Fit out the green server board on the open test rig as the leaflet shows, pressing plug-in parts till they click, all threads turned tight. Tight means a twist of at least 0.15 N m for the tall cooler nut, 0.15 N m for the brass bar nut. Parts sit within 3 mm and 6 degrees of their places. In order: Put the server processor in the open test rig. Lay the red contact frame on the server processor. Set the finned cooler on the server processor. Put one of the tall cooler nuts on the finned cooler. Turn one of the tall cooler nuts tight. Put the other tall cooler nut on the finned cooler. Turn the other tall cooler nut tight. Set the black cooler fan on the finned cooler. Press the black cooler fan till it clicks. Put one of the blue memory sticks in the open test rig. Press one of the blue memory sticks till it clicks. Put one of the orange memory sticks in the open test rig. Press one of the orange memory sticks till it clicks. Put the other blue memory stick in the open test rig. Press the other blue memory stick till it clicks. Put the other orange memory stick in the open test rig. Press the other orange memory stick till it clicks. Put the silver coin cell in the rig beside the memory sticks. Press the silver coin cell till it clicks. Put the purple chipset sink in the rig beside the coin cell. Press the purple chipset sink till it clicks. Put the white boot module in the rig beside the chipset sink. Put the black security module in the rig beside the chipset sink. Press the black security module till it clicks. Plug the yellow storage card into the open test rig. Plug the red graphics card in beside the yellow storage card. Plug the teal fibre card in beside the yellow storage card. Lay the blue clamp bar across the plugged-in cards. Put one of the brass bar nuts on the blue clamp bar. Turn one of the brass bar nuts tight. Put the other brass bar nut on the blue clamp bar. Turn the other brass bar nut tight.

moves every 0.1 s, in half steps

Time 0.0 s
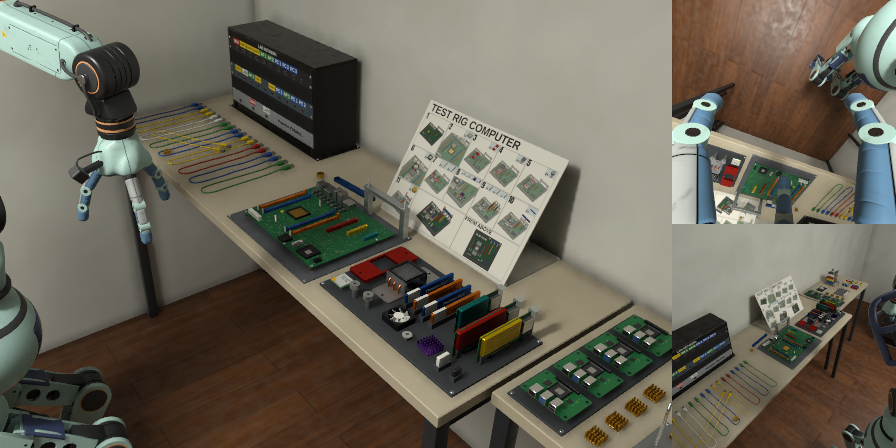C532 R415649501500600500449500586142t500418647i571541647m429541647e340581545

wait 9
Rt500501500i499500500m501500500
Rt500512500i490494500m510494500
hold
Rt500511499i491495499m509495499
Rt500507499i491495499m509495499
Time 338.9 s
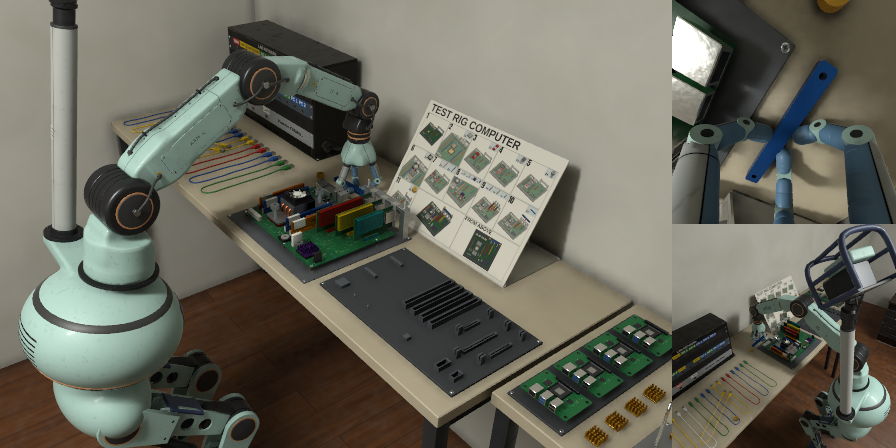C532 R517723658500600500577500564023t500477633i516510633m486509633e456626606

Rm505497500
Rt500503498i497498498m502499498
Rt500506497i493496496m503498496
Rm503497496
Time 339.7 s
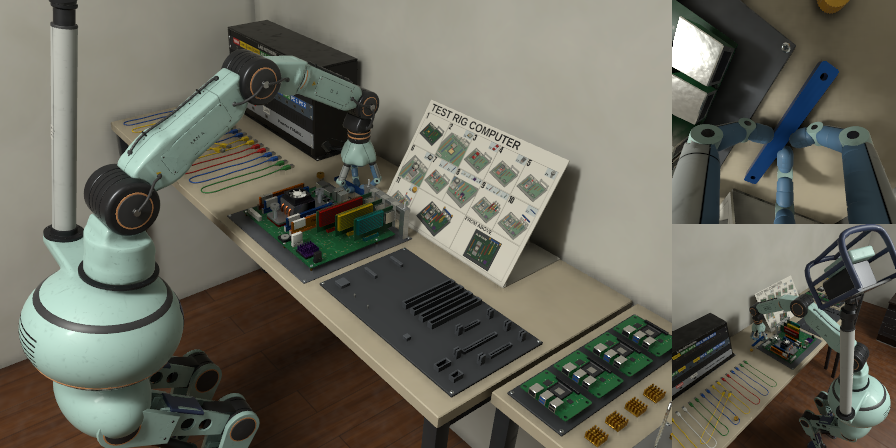C532 R517723658500600500577500564017t500479632i512509631m489508631e456626606

R501468498
R500450500501498498500
R501436498
R501420496500500500500
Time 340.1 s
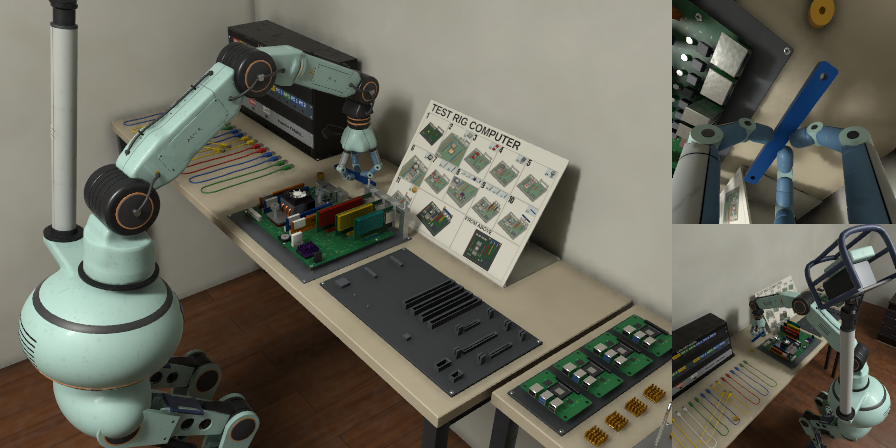C532 R517713658501600500577499564017t500479632i512509631m489508631e454621605

R504410489i500496499m501495498
R510410472
R519426451502502501500
R528446429504504501500
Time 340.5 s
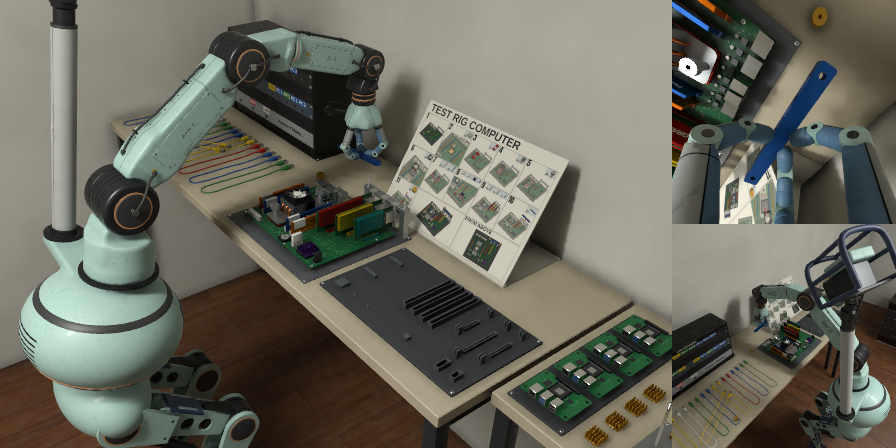C532 R519694652501600501577499564017t500479632i512508631m489508631e452614599

R533472416506504500500
R533490408506504500500
R534496406506506500500
R535500408504506499500
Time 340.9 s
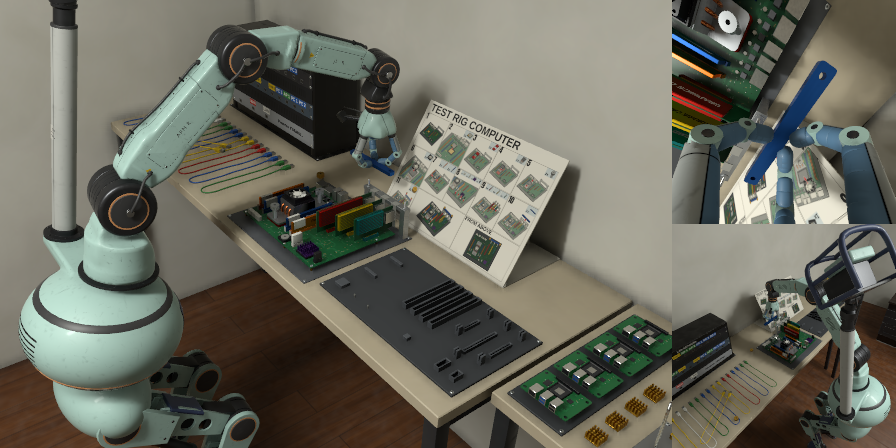C532 R528690630501600507580495560017t500479632i512508631m489508631e452608589

R533502414504504499500
R528500425504502499500
R524502434504504499500
R520508448503504499500
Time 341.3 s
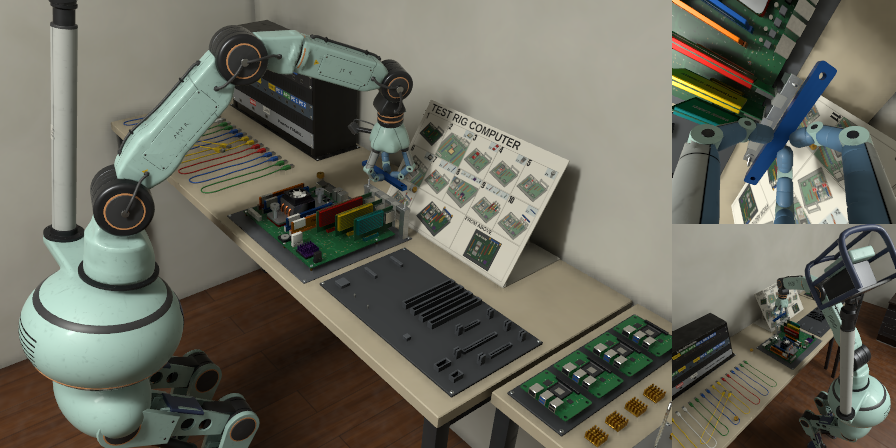C532 R534691615501599510581493558017t500479632i512508631m489508631e454606581

R514514465
R506520481
R502520494
R500512500
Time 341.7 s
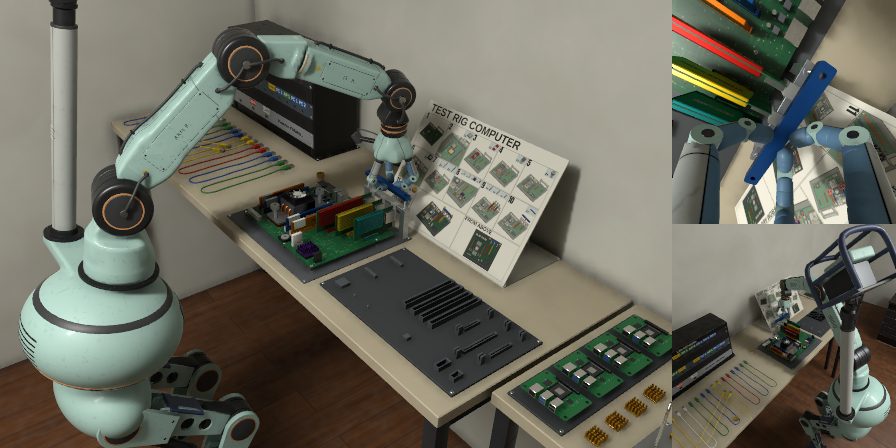C532 R535695611502599510581493558017t500479632i512508631m489508631e455607579

hold
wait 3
R500500500
R499504502497498501500
R499508502494496500500t500505497i501496499m501495499
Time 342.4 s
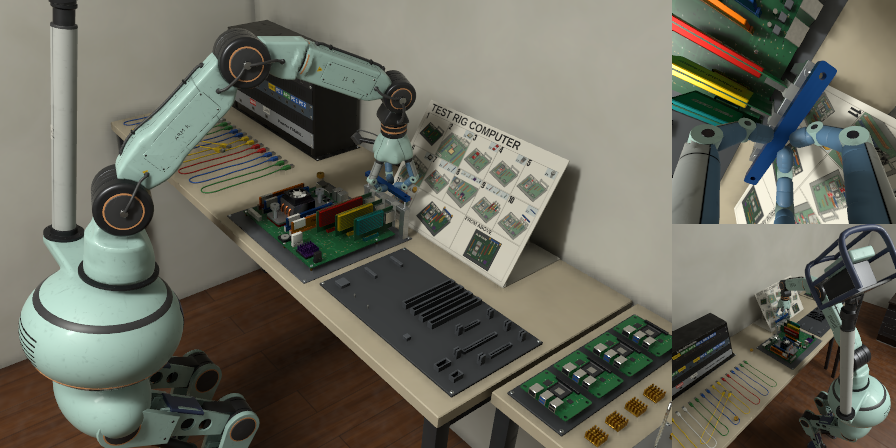C532 R535696611501600509581494559017t500479632i512508631m489508631e455607580

R501508503
hold
R500506500
R498508499t500504498i497498498m503497497
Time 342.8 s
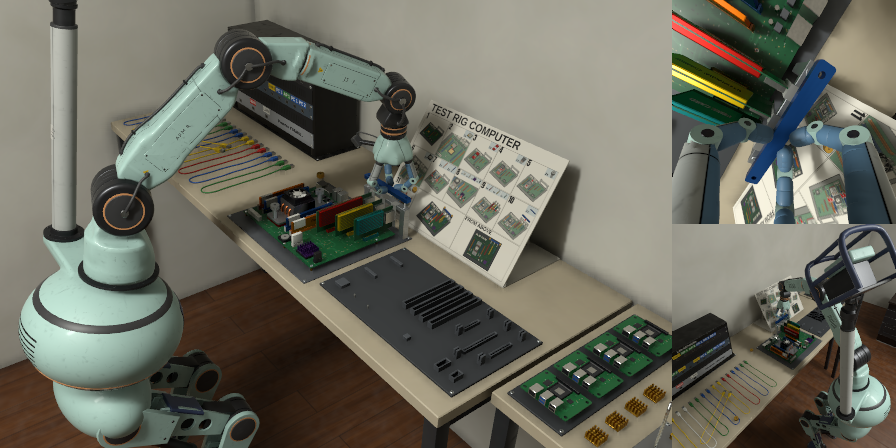C532 R535697611502600507580494559017t500479632i513508631m489508632e456608581

R500510500
R500512500
R500512500
R500510500
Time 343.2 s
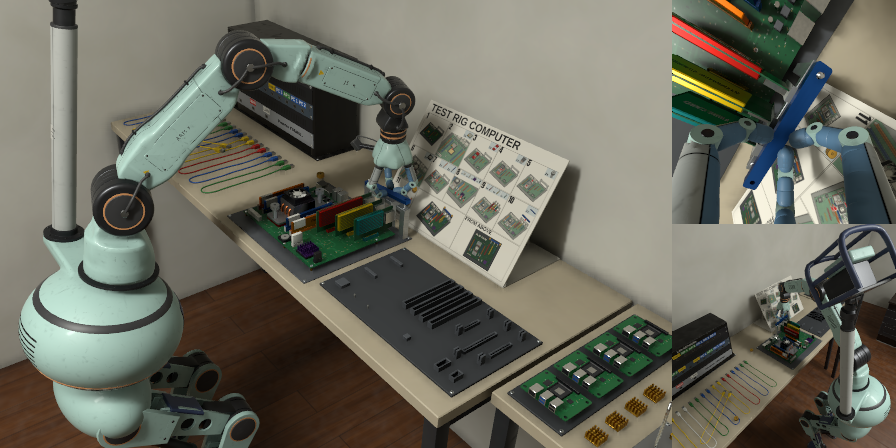C532 R535699611502600507580494559016t500479632i511508631m490508631e456608581

R500510500
R500510500
R500506500
hold
R500500500t500505498i500497500m501496499
